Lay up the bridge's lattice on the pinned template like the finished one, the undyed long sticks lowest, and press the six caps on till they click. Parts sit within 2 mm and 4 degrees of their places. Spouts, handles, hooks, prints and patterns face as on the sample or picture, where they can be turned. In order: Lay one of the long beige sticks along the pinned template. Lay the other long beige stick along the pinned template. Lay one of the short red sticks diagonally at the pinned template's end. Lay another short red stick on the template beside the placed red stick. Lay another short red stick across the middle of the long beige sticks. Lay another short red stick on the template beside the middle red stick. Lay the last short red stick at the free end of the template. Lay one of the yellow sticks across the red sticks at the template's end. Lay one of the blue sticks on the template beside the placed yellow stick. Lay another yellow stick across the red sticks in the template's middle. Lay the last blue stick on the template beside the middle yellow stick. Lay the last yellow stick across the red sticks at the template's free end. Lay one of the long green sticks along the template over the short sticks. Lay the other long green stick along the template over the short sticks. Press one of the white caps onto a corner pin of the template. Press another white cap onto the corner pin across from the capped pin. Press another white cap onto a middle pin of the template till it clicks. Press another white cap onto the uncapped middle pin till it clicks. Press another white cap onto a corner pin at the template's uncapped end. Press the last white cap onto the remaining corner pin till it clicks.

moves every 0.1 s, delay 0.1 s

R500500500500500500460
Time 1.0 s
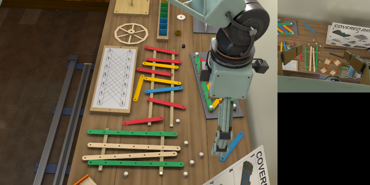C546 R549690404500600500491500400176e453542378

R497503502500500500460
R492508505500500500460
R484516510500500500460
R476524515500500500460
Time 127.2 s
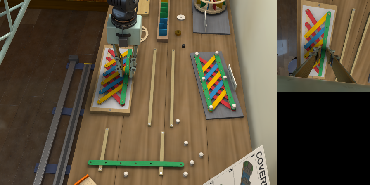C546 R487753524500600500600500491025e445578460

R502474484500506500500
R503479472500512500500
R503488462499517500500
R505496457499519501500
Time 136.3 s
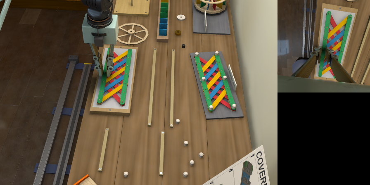C546 R466754525500600500600500492019e433574464

hold
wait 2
R500494500
R501488499
R505478494
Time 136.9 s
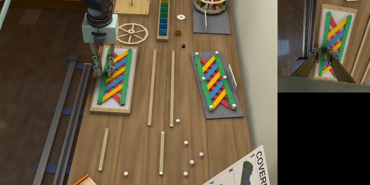C546 R466753525500600500600500492025e433574463

R512474488
R523478475
R532488465
R537497459
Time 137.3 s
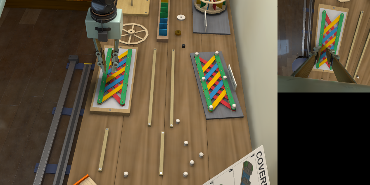C546 R472744518500600501600500492025e434567456

R538499459
R538500459
R538500460
R538500460
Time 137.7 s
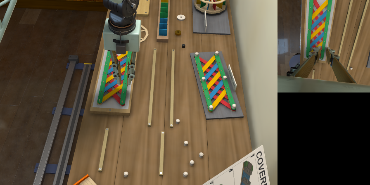C546 R488743501499600502600501492025e444564445

R538501459
R538501459
R537500459
R538500459
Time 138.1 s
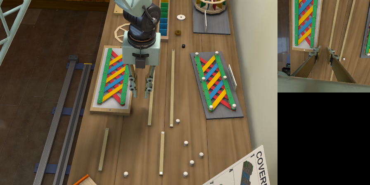C546 R503744484499600502600501492025e454564435

R538500459
R538500459
R537500459
R538500459
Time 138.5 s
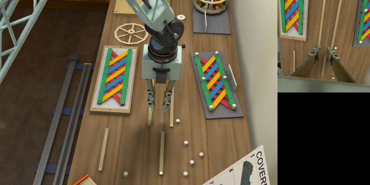C546 R519743466499600502600501492025e463563425

R538501460
R537504461
R535510463
R527518472
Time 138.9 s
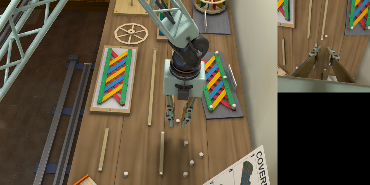C546 R534744450499600502600501492025e472565414

R517524483
R507523493
R502517498
R499508500
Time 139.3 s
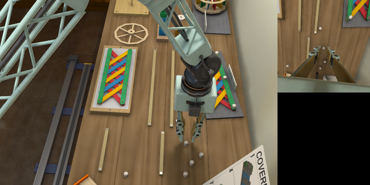C546 R541753443499600501600501492025e481571411

hold
hold
hold
R500504501
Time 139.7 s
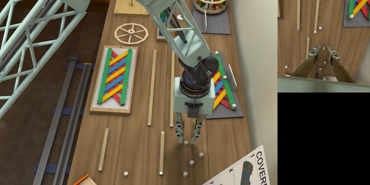C546 R540754443500600500600500492025e482572412

R500509501
R500511500
R500510500
R500508500
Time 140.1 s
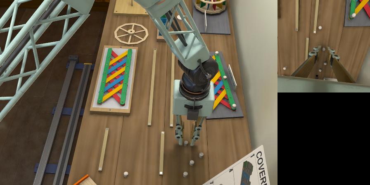C546 R540758443500600500600500492025e483574413

R500508500
hold
hold
R500500500
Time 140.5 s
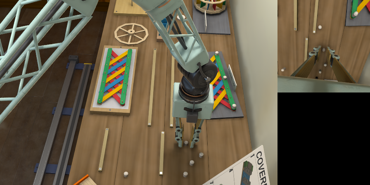C546 R540760443500600500600500492025e485576414

hold
R500500500500500500475
hold
hold
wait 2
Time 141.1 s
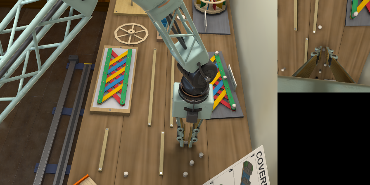C546 R540760443500600500600500492014e484576414

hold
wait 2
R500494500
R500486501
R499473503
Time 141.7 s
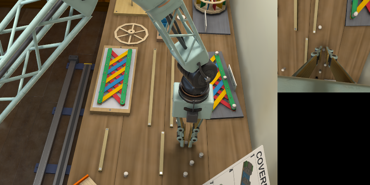C546 R540760443500600500600500492013e484575413

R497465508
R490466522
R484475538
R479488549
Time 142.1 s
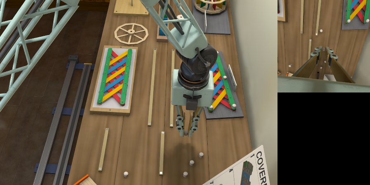C546 R539747447501600501600499491014e476568412

R477495553
R477500554
R476501553
R476501553
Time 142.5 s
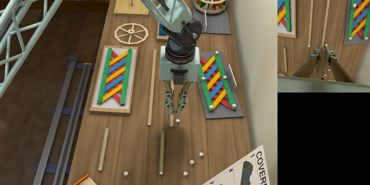C546 R530743468501600499600499492013e469568425

R476501553
R477501553
R477500553
R477500554
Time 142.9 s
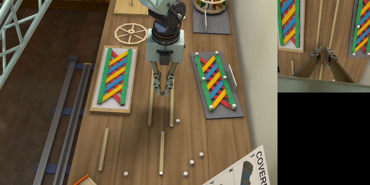C546 R520743490500600499600499492013e462571437

R477501553
R477501553
R477500553
R477501553
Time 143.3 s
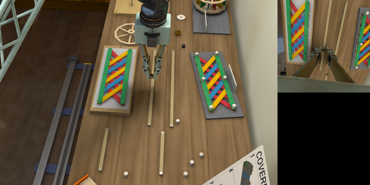C546 R511743512500600499600500492013e456576450

R477501553
R477501553
R477500553
R477501552
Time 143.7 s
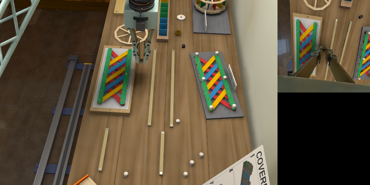C546 R501743535500600499600500492013e450583462

R478502551
R481506545
R485510535
R491514521
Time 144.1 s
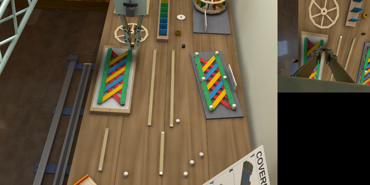C546 R493744556500600499600500492013e444592473

R497513508
R500509501
R501503499
hold
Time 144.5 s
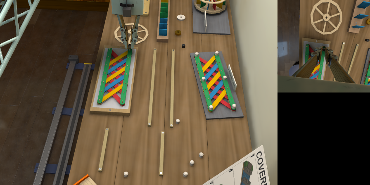C546 R490749561500600500600500492013e443596477

hold
R500502500
R500503500
R500505500
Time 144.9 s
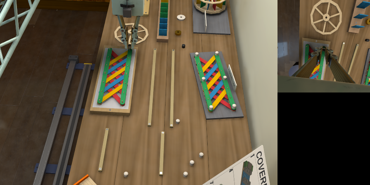C546 R490749561500600500600500492013e444596477

R500506499
R500506500
R500505500
R500504500
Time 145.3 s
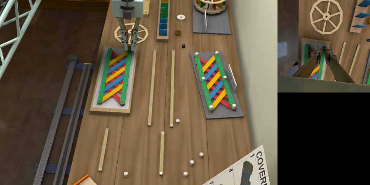C546 R490752561500600500600500492013e444597478

R500505500
R500505500
R500506500
R500506500
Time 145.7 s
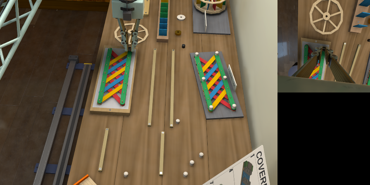C546 R490753561500600500600500492013e444598478

hold
hold
R500502500
R500499500
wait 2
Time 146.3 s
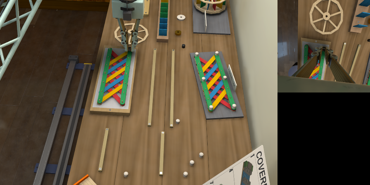C546 R490753561500600500600500492013e444598478

R500499500500500500510
R500499500500500500507
hold
hold
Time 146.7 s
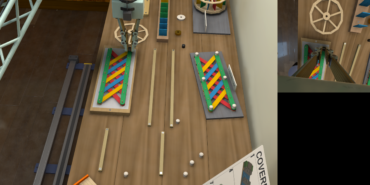C546 R490753561500600500600500492019e444598478

hold
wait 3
R500493500500500500506
R500486497
R500480485
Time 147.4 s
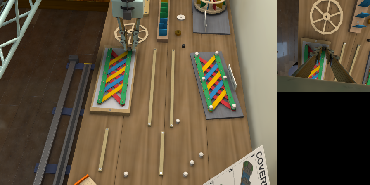C546 R490751561500600500600500492023e444597477

R500480471
R500485455
R500492446
R500499441
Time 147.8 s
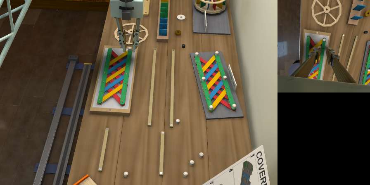C546 R490744547501600501600499492026e443586469

R500500440
R500500440
R501499441
R501500441
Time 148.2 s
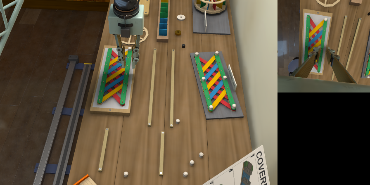C546 R490744522501600502600499492026e444573456

R500500440
R500500440
R500500440
R501500441
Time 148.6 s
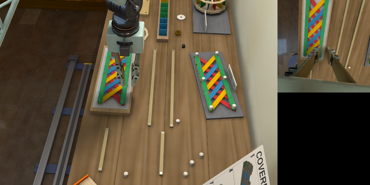C546 R490743498501600502600500492026e445564444

R500500441
R500500440
R501500441
R501501441
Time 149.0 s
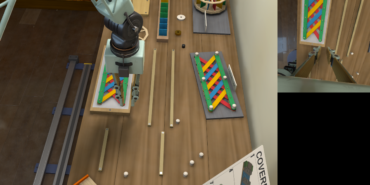C546 R489743473501600502600500492026e447557431

R501501441
R500500440
R500500441
R500500441
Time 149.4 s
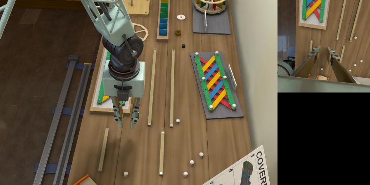C546 R489743448500600502600500492026e450552418

R500501441
R501503441
R501507443
R500517455
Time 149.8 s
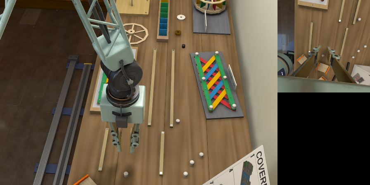C546 R489744424500600503600500492026e454548404

R500525470
R501525486497500500500
R501519495
R500509500
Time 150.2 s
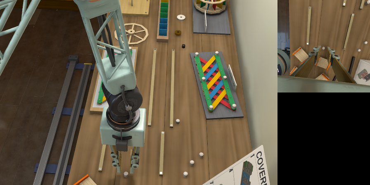C546 R489753413500600501600500492026e463553399

hold
hold
hold
R500505500
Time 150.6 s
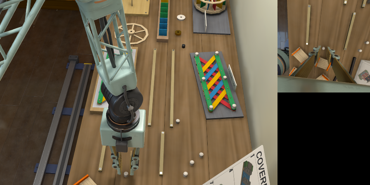C546 R489754413500600500600500492026e465555401

R499509500
R500512500
R500511499
R500509500
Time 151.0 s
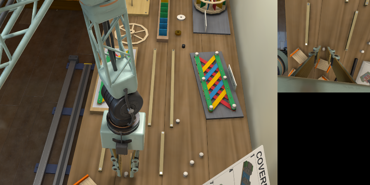C546 R489758413500600500600500492026e468557403

R500507500
R500504500
hold
hold
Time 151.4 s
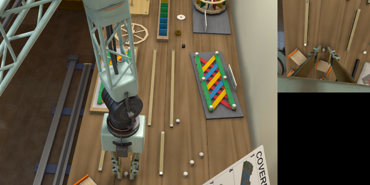C546 R489761413500600500600500492026e471559404

hold
R500500500500500500474
hold
hold
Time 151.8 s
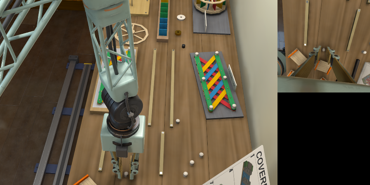C546 R489760413500600500600500492020e471560404

hold
hold
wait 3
R500493500
R500485501
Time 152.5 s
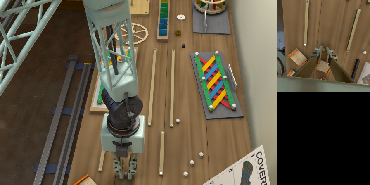C546 R489760413500600500600500492013e471560404

R499473503
R499466508
R496467524
R494475541
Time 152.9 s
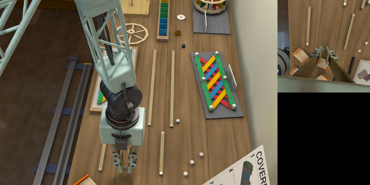C546 R489751414501600500600499492013e461552400

R493487553
R492495556
R491501559
R491502559
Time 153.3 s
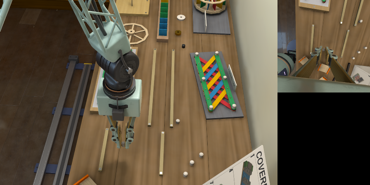C546 R486743433501600498600499491013e451549410

R491501558
R491501558
R490501558
R491501558
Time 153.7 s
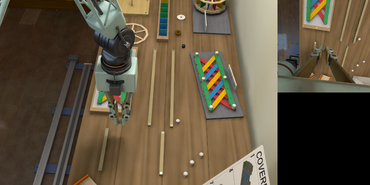C546 R483743457501600498600499492013e446552424

R491501558
R491501558
R491502558
R491501558
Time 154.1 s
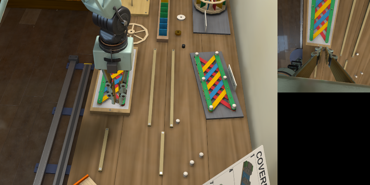C546 R480743481500600498600499492013e441557436

R491502558
R491501558
R491502558
R492501559
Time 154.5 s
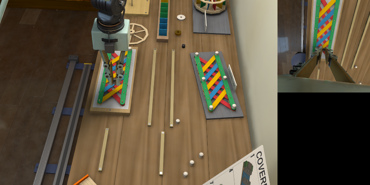C546 R477743505500600498600500492013e438564448

R492502558
R492502558
R491502558
R491501558
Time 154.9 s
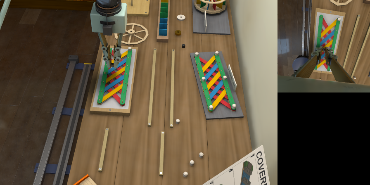C546 R474743529500600498600500492013e435572460

R492502558
R492504556
R493508548
R494512538
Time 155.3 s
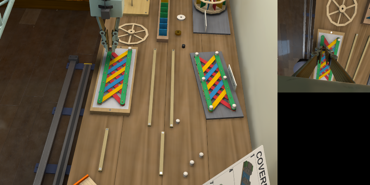C546 R471744552500600498600500492013e432583472

R497515523
R499515510
R500509501
R500504499
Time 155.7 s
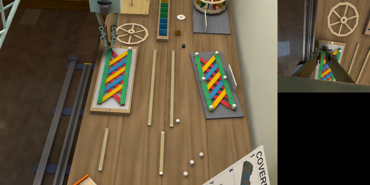C546 R469748563500600499600500492013e431591479

hold
hold
R500502501
R500503501
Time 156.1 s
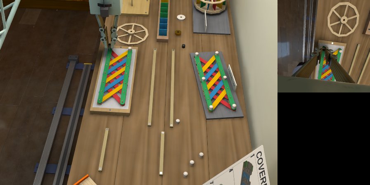C546 R469749563500600500600500492013e431591479

R500505501
R500506500
R500507500
R500506500
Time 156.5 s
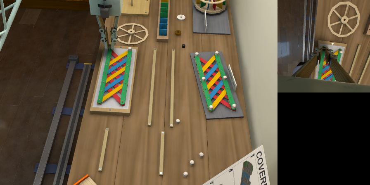C546 R469751563500600500600500492013e432592480

R500506500
R500505500
R500506500
R501507501
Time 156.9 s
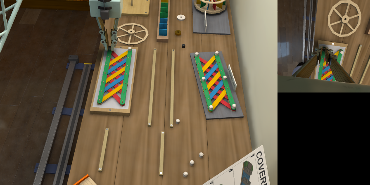C546 R469753563500600500600500492013e432593480

hold
hold
R500503501
R500500501
